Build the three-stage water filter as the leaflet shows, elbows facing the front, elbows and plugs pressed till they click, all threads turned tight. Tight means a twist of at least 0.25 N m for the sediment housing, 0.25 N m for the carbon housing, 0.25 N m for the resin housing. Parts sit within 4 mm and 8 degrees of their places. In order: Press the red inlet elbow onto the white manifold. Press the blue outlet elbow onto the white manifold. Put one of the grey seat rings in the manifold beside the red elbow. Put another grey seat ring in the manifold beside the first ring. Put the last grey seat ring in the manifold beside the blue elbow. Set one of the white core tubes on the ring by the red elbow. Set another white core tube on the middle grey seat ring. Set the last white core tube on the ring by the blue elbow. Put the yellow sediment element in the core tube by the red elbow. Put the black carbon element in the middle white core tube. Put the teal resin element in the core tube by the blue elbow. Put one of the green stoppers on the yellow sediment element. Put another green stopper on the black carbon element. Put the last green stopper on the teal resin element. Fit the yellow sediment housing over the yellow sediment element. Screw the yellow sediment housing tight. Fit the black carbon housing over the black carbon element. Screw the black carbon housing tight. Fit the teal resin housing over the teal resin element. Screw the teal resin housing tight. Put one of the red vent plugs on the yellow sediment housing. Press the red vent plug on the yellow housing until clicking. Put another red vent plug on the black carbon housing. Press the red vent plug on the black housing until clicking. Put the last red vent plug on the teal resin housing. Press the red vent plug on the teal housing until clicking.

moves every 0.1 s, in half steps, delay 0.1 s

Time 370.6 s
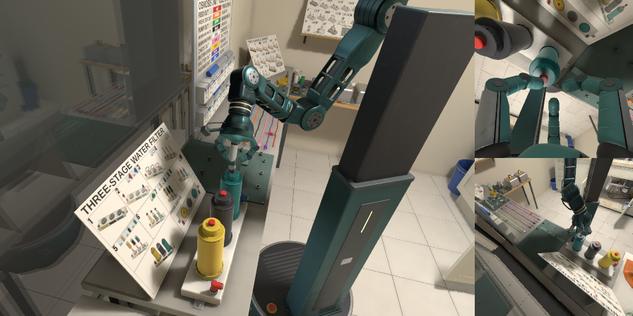C535 R508621419500600500514500599036t500471641i521512636m478512637e565595457

R530446510t500499499
R530458510
R523472507
R513486504
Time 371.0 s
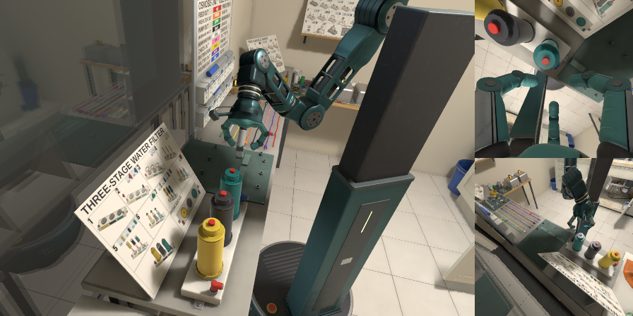C535 R514610420500600500515500599055t500464641i531518641m469518641e564595457

Rt500499501
hold
R500500500
R500498500500498500500
hold
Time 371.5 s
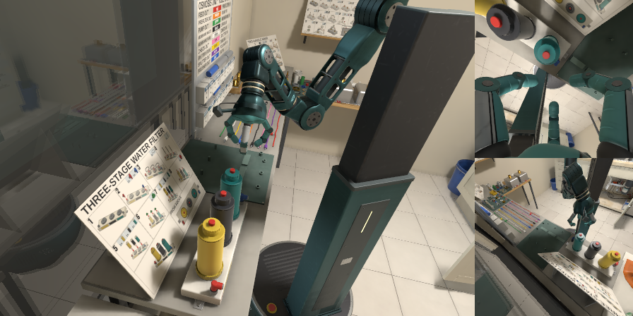C535 R515608421500600500514500599055t500464642i531518641m469518642e564594456

hold
R500502500
hold
hold
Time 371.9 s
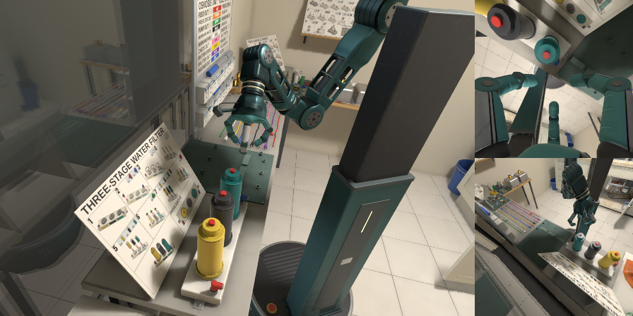C535 R515608421500600500514500599055t500464642i531518641m469518642e563594456

hold
hold
hold
hold
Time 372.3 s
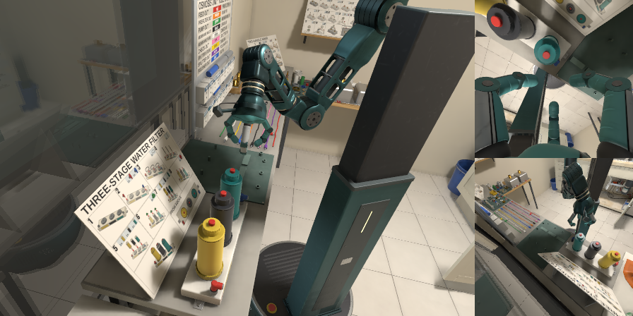C535 R515608421500600500514500599055t500464642i531518641m469518642e564594456

hold
hold
hold
hold
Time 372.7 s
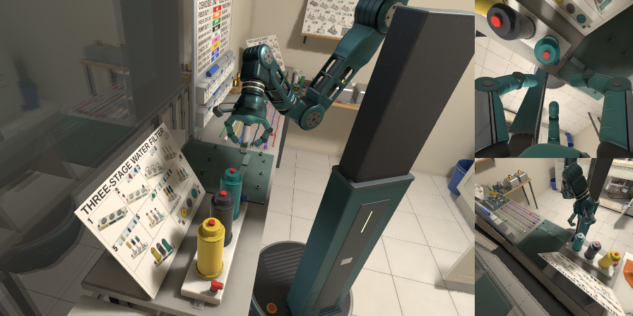C535 R515608421500600500514500599055t500464642i531518641m469518642e564594456

done
